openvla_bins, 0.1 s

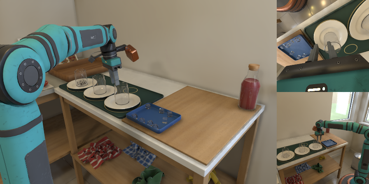R -112 -50 1011, 15 90 41, -53 -28 80, 29. Camera 500, -4 -92 -40

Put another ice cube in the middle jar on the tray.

140 138 116 129 129 129 68
